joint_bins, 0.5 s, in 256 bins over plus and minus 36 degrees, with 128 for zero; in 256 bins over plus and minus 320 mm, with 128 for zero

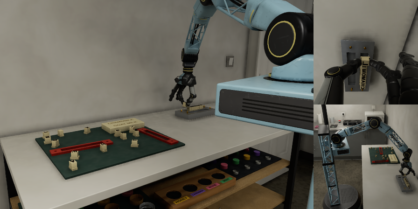R joints 30 60 -10 72 14 46 -34, 745 -481 89, 5 -1 -100, 98 -17 5, 18, tips 0 -23 175, 30 100 174, 0 18 178, -30 100 173. Torso joints 665. Base. Camera -106 765 395, 64 -74 -21, -75 -66 2

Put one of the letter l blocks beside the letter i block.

131 134 128 122 128 129 128 6 128 128 128 128 128 128 128 128 128 128 128 128 128 128 128 128
